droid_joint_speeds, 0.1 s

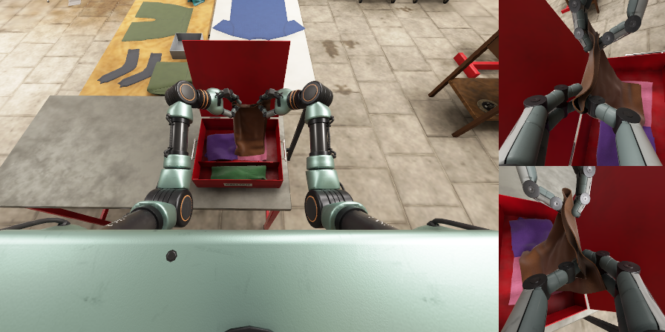R joints 25 -7 86 34 -77 4, 648 -47 1105, 47 63 -62, 87 -19 46, 0, tips 0 -5 143, 12 7 145, -12 7 145. L joints 25 -6 86 35 -77 3, 648 49 1106, 46 -64 -62, -87 -18 -46, 0, tips 0 5 143, 12 -7 145, -12 -8 145. Torso joints 896. Base. Head 0 63. Camera 118 0 1637, 45 0 -89, 0 -100 0

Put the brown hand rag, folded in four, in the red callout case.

[0.06, 0.00, -0.23, 0.01, 0.21, -0.11, 1.00, 0.000, 0.000, 0.000, 0.000, 0.000, 0.000, 0.000, 0.000, 0.000, 0.07, -0.01, -0.25, -0.02, 0.20, -0.13, 1.00, 0.000, 0.000, 0.000, 0.000, 0.000, 0.000, 0.000, 0.000, 0.000, 0.000, 0.000, 0.000, 0.00, 0.00, 0.00]
